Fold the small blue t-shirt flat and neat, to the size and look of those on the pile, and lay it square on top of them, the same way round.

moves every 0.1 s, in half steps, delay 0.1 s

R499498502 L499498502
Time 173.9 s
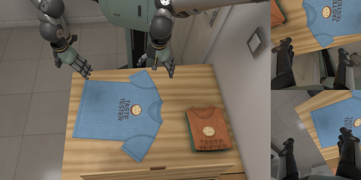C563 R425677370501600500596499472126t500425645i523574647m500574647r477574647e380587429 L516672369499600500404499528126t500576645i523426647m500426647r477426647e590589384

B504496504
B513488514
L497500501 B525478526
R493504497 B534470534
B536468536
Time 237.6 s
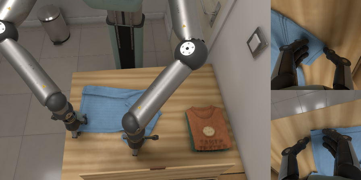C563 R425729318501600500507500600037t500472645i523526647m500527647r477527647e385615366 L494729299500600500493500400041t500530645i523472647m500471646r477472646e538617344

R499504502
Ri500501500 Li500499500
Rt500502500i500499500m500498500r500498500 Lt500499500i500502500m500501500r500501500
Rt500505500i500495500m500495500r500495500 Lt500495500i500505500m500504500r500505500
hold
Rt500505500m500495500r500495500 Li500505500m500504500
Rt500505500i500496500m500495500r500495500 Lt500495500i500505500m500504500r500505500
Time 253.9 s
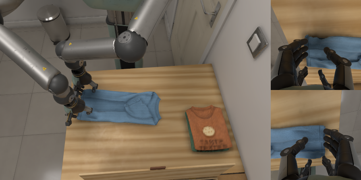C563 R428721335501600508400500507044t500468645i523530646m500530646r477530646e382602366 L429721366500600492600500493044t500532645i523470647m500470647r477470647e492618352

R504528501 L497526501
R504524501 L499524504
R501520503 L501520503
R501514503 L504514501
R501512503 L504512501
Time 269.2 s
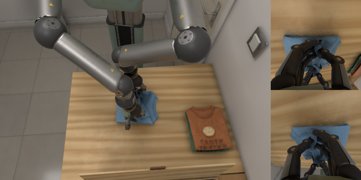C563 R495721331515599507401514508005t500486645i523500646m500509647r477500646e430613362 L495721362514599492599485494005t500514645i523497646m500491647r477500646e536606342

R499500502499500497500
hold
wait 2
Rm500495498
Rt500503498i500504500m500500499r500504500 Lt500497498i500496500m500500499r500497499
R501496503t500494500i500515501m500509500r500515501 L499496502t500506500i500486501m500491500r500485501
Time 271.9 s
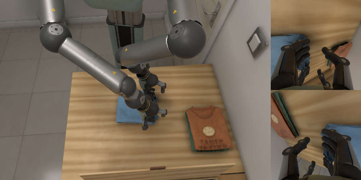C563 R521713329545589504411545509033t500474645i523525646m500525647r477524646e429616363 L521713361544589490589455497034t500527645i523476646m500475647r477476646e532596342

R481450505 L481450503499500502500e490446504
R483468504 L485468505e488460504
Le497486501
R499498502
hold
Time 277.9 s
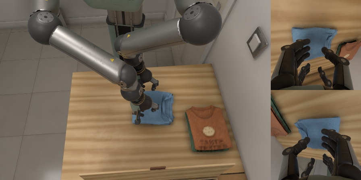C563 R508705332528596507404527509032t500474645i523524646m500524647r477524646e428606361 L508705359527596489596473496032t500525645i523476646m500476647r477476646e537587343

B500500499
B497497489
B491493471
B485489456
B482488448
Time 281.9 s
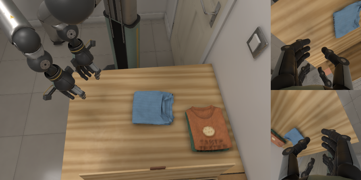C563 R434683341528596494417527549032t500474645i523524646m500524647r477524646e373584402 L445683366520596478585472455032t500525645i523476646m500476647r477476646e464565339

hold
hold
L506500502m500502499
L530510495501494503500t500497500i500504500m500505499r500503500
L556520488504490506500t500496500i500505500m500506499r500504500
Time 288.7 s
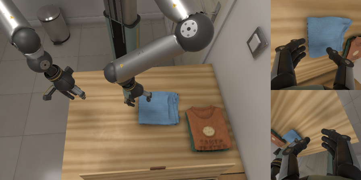C563 R433683341528596494417528549032t500474645i523524646m500524647r477524646e373583402 L498710346532595497594468493059t500539645i523463647m500463646r477463646e530597342

L497500503501500498500
hold
hold
L499514502500498500500t500498500i500502500m500502500r500502500
L501532503500496500500t500495500i500505500m500505500r500505500
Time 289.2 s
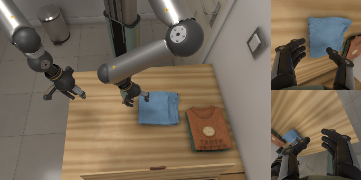C563 R434683341528596494417527549032t500474645i523524646m500524647r477524646e373583402 L497711346534594498594466493059t500539645i523463647m500463646r477463646e528598342

L504540501500496500500
L504540500498496499500t500495500i500505500m500505500r500505500
L508536501t500495500i500505500m500505500r500505500
L508534501500498500500t500495500i500505500m500505500r500505500e492512499
L506528502t500499500i500501500m500500501r500501500e492508499
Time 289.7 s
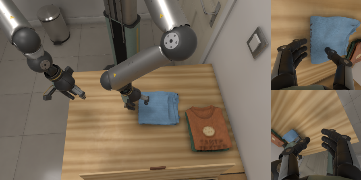C563 R434683341528596494417528549032t500474645i523524646m500524647r477524646e373583402 L499722346535594499594465496047t500534645i523469647m500469646r477469647e525603342

L504518501t500495499i500502500m500502500r500502500
L504512501t500498500
L501508503
L501504503t500495499i500503499m500503499r500503499
Lt500499500i500501500m500501500r500501500
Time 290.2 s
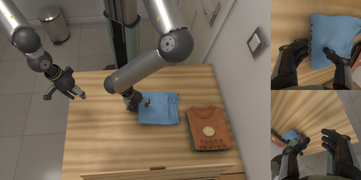C563 R434683341528596494417528549032t500474645i523524646m500524647r477524646e373583402 L500727345535594499594465497041t500530645i523471647m500471646r477472647e524605342

hold
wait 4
L499496502
hold
hold
L499498504
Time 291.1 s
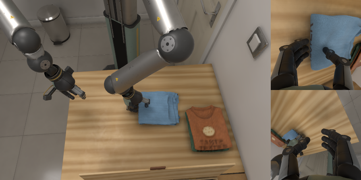C563 R434683341528596494417528549032t500474645i523524646m500524647r477524646e373583402 L500727345535594499594465497039t500529645i523472647m500472646r477472647e525604342

hold
L501500503500500506500
L505502504500500515500
L509502504500498522500
L507502503501498524500
L505500504501500520500
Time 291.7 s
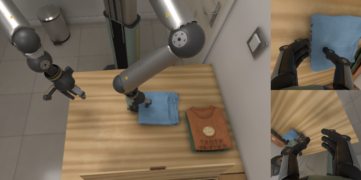C563 R434683341528596494417528549032t500474645i523524646m500524647r477524646e373583402 L501728345521598500598479497039t500529645i523472647m500472646r477472647e535601346

hold
L499498502
hold
hold
hold
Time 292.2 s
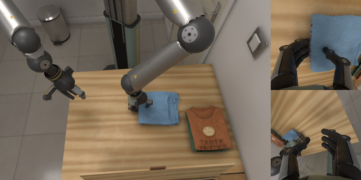C563 R433683341529596494417528549032t500474645i523524646m500524647r477524646e373583402 L501728345517598499598483497039t500529645i523472647m500472646r477472647e538600347

L503498503499500497500t500497500i500503500m500503500r500503500
L503498503500500496500t500495500i500505500m500505500r500505500
L501498503500500496500i500505500
L501498503500500496500t500496500i500505500m500505500r500505500
L502498501500500496500t500499500i500501500m500500501r500501500
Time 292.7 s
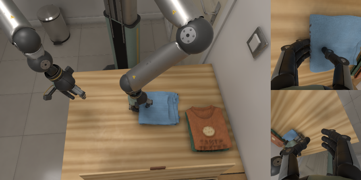C563 R434683341528596494417528549032t500474645i523524646m500524647r477524646e373583402 L502728345520598499598480497030t500525645i523477647m500477646r477477647e537601346

L502498501500500496500t500496500i500502500m500502500r500502500
L503500503500500496500t500493498i500503499m500503499r500503499
L503500503500500496500t500492498i500504499m500504499r500504499
Lt500493498i500504499m500504499r500504499
hold
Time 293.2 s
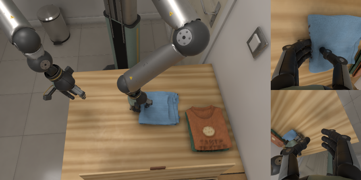C563 R434683341528596494417528549032t500474645i523524646m500524647r477524646e373583402 L503728345524597499597476497020t500518643i523481646m500480646r477481646e535601346

Li500503500m500503500r500503500
hold
Lt500500501i500501500m500501500r500501500
Lt500501501
hold
Lt500501501i500500501r500500501
L501498503499500497500t500499500m500501500
Lt500496499i500502500m500502500r500502500
L501498503500500496500t500495498i500503499m500503499r500504499
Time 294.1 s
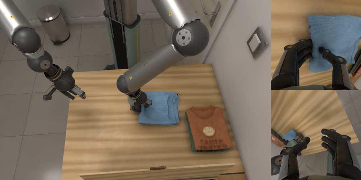C563 R434683341528596494417528549032t500474645i523524646m500524647r477524646e373583402 L503728345525597499597475497017t500517644i523483647m500483646r477483646e534602345

L501498503500500496500t500495499i500504499m500503500
L499498502500500496500t500496499
L501498503500500496500m500502500r500502500
L501500503500500496500t500497500i500502500m500502500r500502500
L501500503500500494500m500502500
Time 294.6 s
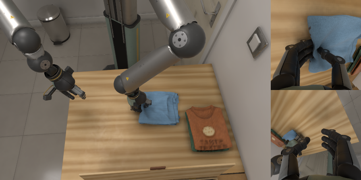C563 R434683341528596494417528549032t500474645i523524646m500524647r477524646e373583402 L503728345528596499596472497009t500512643i523486646m500486646r477487646e531603344

L501498503500500494500i500502500m500502500r500502500
L501498503500500496500t500497499i500503499m500503499
L499500502499500497500r500502500
L501500503499500497500t500497499
Li500502500m500502500
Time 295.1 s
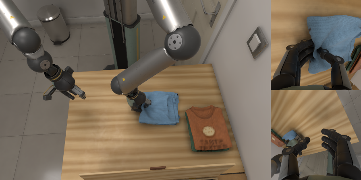C563 R434683341528596494417528549032t500474645i523524646m500524647r477524646e373583402 L503728345532595499595468497005t500511643i523489645m500488645r477489646e529604344

Lr500501500
hold
Lm500503500r500502500
Lt500497499
hold
Li500502499
Lm500503499
L499494502t500497499i500502500
L499486502
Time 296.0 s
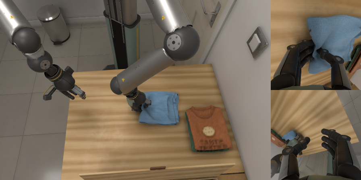C563 R434683341528596494417528549032t500474645i523524646m500524647r477524646e373583402 L503728345533595499594467497004t500510643i523490645m500489646r477491646e529604344

L501478503499500502500
L502472505500500504500t500496499r500501500
L503466503
L502462501500500504500i500502499r500502499
L504462501500500504500m500504499
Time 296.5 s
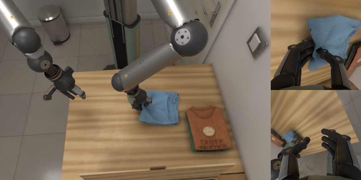C563 R434683341528596494417528549032t500474645i523524646m500524647r477524646e373583402 L504720345530595499595470497003t500509643i523491646m500489646r477491646e535599345

L503460503500500504500e526472506
L505458504500500504500
L506460502500500506500i500501500
L507460503500500506500
L507462503500500506500
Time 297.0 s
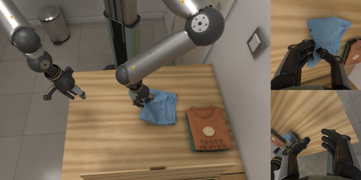C563 R433683341528596494417528549032t500474645i523524646m500524647r477524646e373583402 L506710345524597499597476497003t500509643i523492645m500489646r477492645e544592349

L507464503500500506500
L507466503501500507500
L507468503501500507500
L506474502500500506500
L505480504
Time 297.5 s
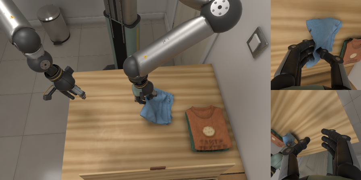C563 R434683341528596494417528549032t500474645i523524646m500524647r477524646e373583402 L508702345518598499598482497003t500509643i523492646m500489646r477492645e553587356

hold
L499496502
hold
hold
hold
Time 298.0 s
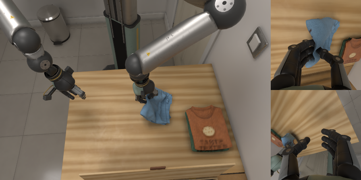C563 R433683341528596494417528549032t500474645i523524646m500524647r477524646e373583402 L508701345518598499598482497003t500509643i523492646m500489646r477492645e554587356

L503484503500500504500
L505472504501500509500
L507464505500500511500
L507462503500502511500
L510458502501502509500
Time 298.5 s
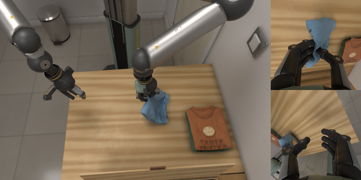C563 R434683341528596494417528549032t500474645i523524646m500524647r477524646e373583402 L509694345511599500599489496003t500509643i523492646m500489646r477492645e561583364

L510456502501502509500
L512456503500504511500
L516454502501504509500
L519454501500504506500t500496499
L517458500500506504500
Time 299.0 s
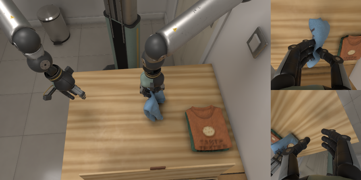C563 R434683341528596494417528549032t500474645i523524646m500524647r477524646e373583402 L513682345502600499600498493003t500509643i523492645m500489647r477492645e570579376

L518462499501510503500
L520462497501512503500i500502500
L522464498499512502500r500502500
L522468500500514500500t500496498
L522472500500516500500m500505498e508488518
